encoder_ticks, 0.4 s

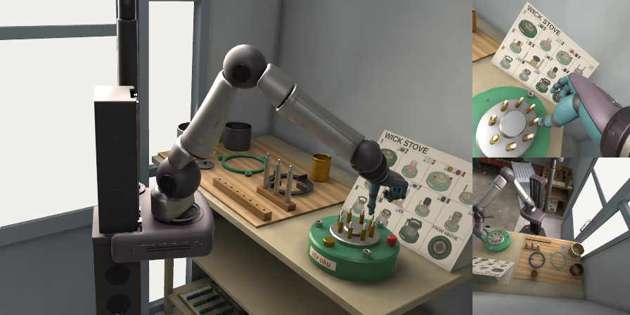R joints 37 28 15 95 54 39 -87, 600 -101 179, 15 16 -98, 89 41 20, 44, tips 16 4 126, 16 82 126, 6 44 74, -10 40 66, -21 39 60. Torso joints 616. Base. Camera -98 -1204 776, 23 90 -37, 97 -22 6
2467,2365,2223,3132,2667,2494,1060,44,16,4,126,16,82,126,6,44,74,-10,40,66,-21,39,60,616,0,0,2048

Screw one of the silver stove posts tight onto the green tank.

2390,2250,2263,3256,2631,2466,1098,27,15,16,125,15,69,125,6,44,75,-10,40,66,-21,39,60,616,0,0,2048
